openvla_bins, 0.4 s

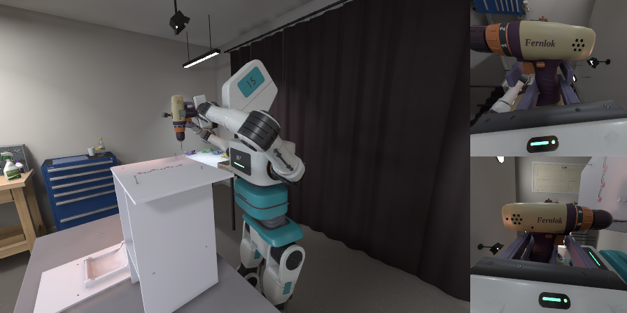R -202 -194 905, 49 17 -85, 13 96 26, 89. L -191 -223 955, -37 -23 90, -18 -93 -32, 47. Base. Camera 703, -3 -98 -22

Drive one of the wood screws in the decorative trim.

128 132 129 128 128 128 178 128 132 129 128 128 128 73 128 128 128
